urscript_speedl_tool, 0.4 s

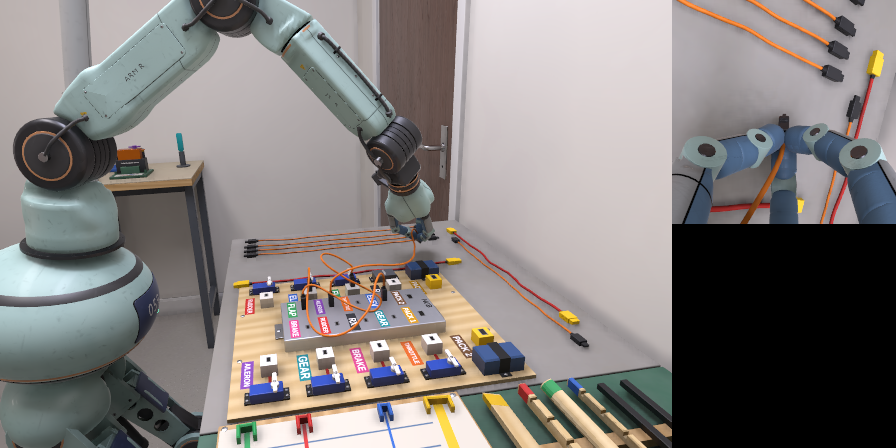R 161 318 886, 27 82 50, 96 -29 -4, 1, tips 0 -8 146, 6 5 146, -8 4 147. Base. Camera 367, -1 31 95, 100 4 0

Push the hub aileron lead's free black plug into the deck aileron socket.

speedl(in_tool([0.010, 0.002, 0.004, 0.29, -0.45, 0.01]), a=5)
rq_move(255)
set_thumb([0.000, 0.000, 0.000])
set_index([0.000, 0.000, 0.000])
set_middle([0.000, 0.000, 0.000])
set_base([0.000, 0.000, 0.000])
